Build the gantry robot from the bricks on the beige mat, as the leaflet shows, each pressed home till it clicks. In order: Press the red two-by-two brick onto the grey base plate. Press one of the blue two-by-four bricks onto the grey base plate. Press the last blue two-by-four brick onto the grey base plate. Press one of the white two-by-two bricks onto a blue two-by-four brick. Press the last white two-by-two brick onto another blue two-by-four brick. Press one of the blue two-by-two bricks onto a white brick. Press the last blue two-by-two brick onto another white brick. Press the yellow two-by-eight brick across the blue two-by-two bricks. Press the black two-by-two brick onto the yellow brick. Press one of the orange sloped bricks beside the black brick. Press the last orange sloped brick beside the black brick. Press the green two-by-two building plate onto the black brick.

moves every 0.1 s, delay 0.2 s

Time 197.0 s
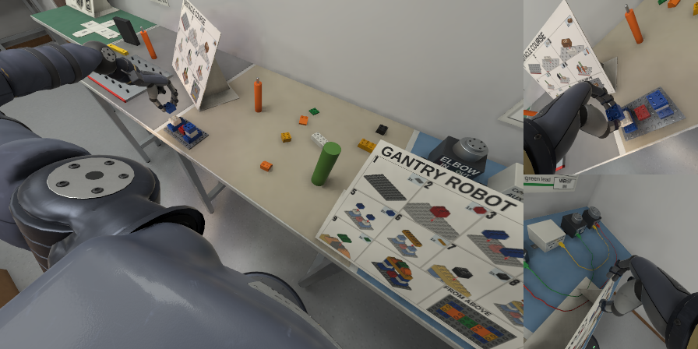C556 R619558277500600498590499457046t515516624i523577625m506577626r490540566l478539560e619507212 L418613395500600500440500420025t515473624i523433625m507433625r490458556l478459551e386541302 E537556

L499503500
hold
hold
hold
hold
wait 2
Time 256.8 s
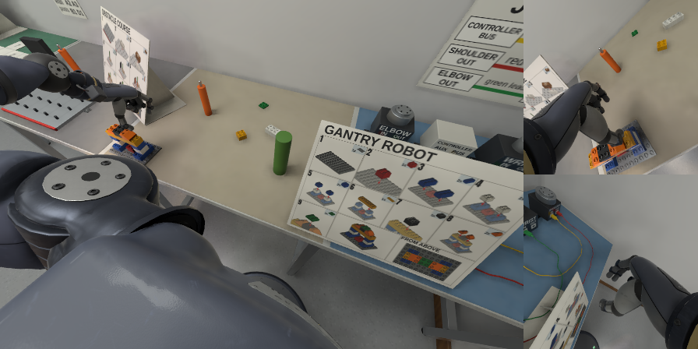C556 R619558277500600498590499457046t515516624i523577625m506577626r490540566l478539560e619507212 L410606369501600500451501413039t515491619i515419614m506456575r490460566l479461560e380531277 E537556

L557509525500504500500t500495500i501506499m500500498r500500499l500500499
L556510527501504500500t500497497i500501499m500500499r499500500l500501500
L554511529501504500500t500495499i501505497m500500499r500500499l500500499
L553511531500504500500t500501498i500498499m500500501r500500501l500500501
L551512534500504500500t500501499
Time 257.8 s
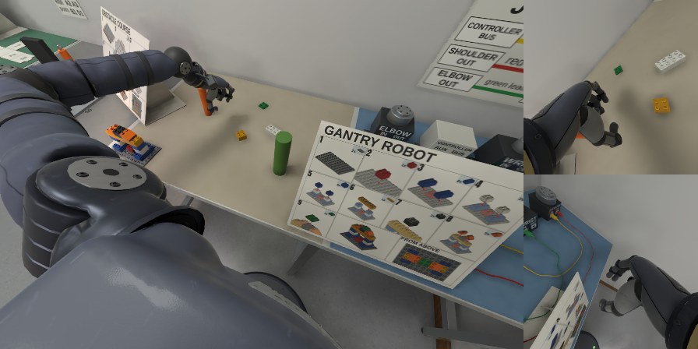C556 R619558277500600498590499457046t515516624i523577625m506577626r490540566l478539560e619507212 L468618400501600499438500422028t516483607i516423608m506456574r490460567l479461560e400556323 E537556

L548514537501505500500e557524530
L546513535501505500500
L539512531
L532509525501502501500
L521505517
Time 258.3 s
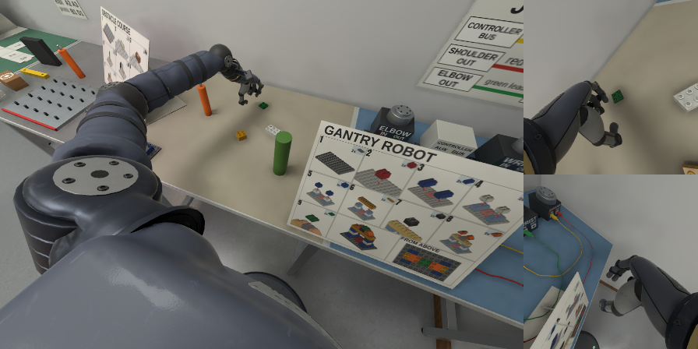C556 R619558277500600498590499457046t515516624i523577625m506577626r490540566l478539560e619507212 L493626420501600499432499427029t516483607i516423608m506456574r490460566l479461560e429572340 E537556

L512502511502501500500
hold
L500500501
L499500500500500500500
hold
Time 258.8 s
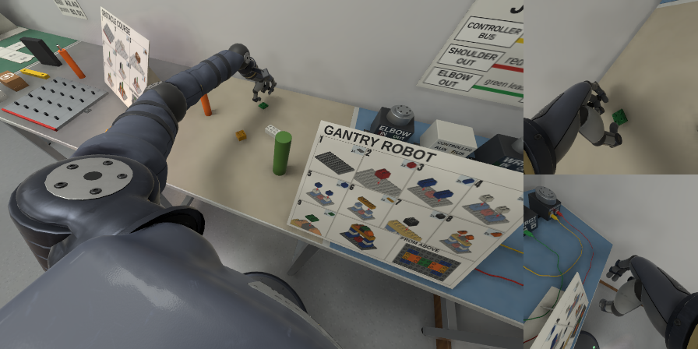C556 R619558277500600498590499457046t515516624i523577625m506577626r490540566l478539560e619507212 L504629428500600500430500428029t516483607i516423608m506456574r490460566l479461560e445574344 E537556

hold
hold
hold
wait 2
L499505501
L498511501
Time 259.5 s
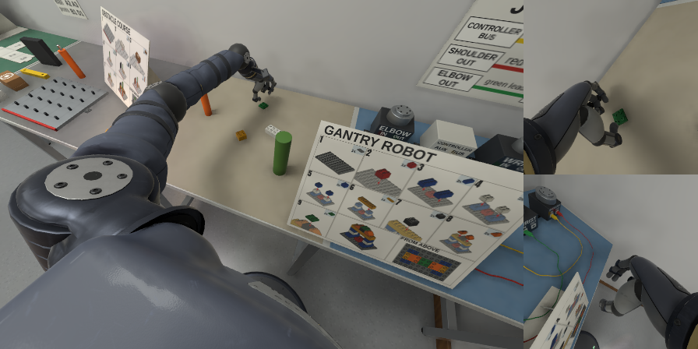C556 R619558277500600498590499457046t515516624i523577625m506577626r490540566l478539560e619507212 L504629428500600500430500428029t516483607i516423608m506456574r490460566l479461560e446574344 E537556

L498517501
L498521501501501500500t500499500
L499520501t500497499i500503499m500500499l500500499
L499516500t500498500i500502500m501500500
L500510500t500497499i500504499m500500499
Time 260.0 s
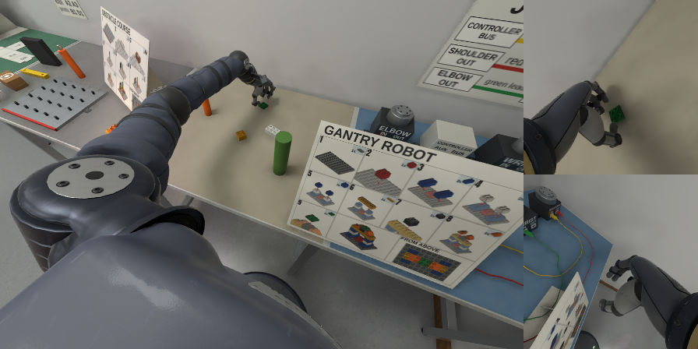C556 R619558277500600498590499457046t515516624i523577625m506577626r490540566l478539560e619507212 L503636429500600500430500429028t516483607i516423608m506456574r490460566l479461560e448577344 E537556

L500506500t500501500i500500501m500500501
hold
hold
Lt501497501i501504501
Lt501496500
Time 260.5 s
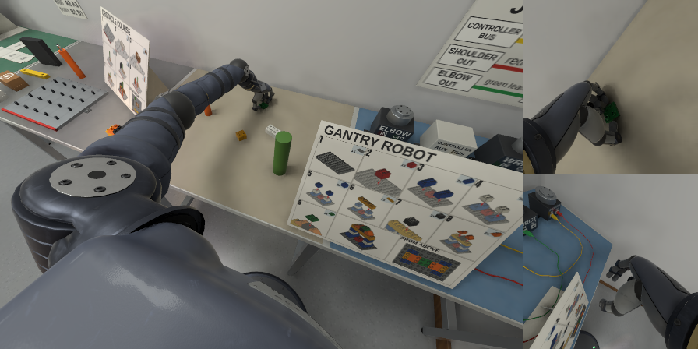C556 R619558277500600498590499457046t515516624i523577625m506577626r490540566l478539560e619507212 L503641429500600501430501429025t516481606i516426607m506456574r490460566l478461559e449579344 E537556

Li501505500
Lt500497500i500505500
Li500505500
Lt500497500i500505500
Li500500501
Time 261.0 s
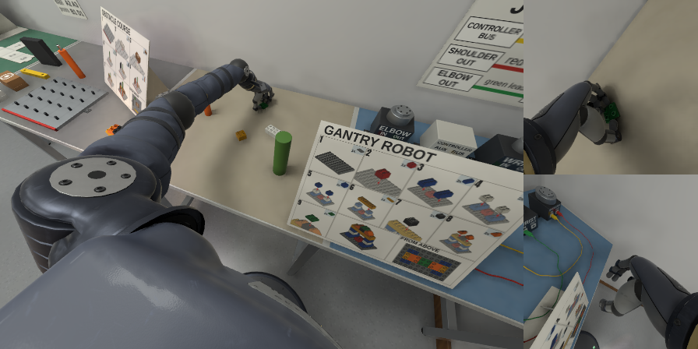C556 R619558277500600498590499457046t515516624i523577625m506577626r490540566l478539560e619507212 L503641429500600501430501429019t517478606i517431607m506456575r490460566l478461559e449579343 E537556

Lt500498499i500502499m500500499
Lt501495498i501506498m500500497r500500497l501500498
Lt501492497i502509496
Lm500500497r500500497l501499497
Lt501491497i502510496m500500497r500500497
Lm500500497l500500498
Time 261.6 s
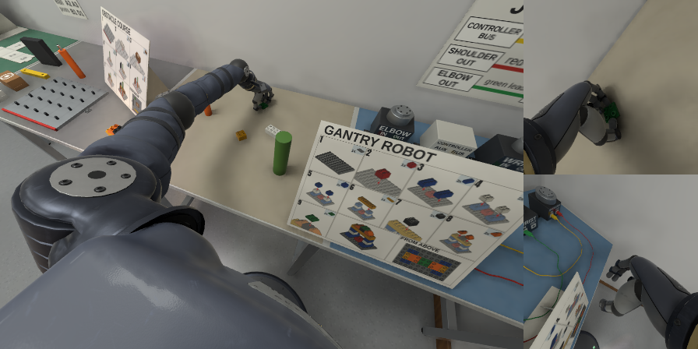C556 R619558277500600498590499457046t515516624i523577625m506577626r490540566l478539560e619507212 L503641429500600501430500429016t517475606i518433607m506456572r490460563l479461557e449579343 E537556

Lm500500497r500500497l500500498
hold
L500500500t500492497m500500497r500499497l500499498
L500494499
L497485498m500500497r500499498l500499498
L488474490500499500500
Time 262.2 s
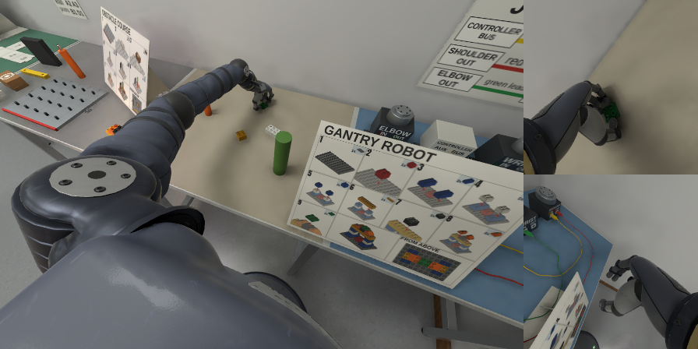C556 R619558277500600498590499457046t515516624i523577625m506577626r490540566l478539560e619507212 L503641429500600500430500429015t517475606i518433607m506456567r490460559l479460554e449579344 E537556

L478467480500497500500m500499497r500499499l500499498e451484494
L466467470500496500500e438479487
L460470464499496500500
L457473460499495500500r499499499
L457475459499495499500
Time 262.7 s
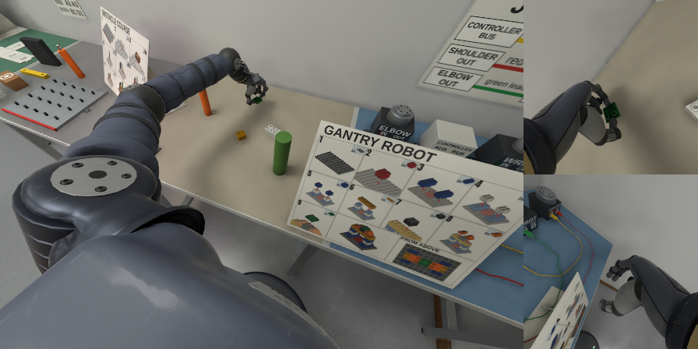C556 R619558277500600498590500457046t515516624i523577625m506577626r490540566l478539560e619507212 L494628421499600501432500427016t517475607i518433607m506455563r490459557l478458551e430573340 E537556

L456476459499495499500
L456476460499496500500
L456476459499496500500
L456476460499495500500
L454478461499495500500
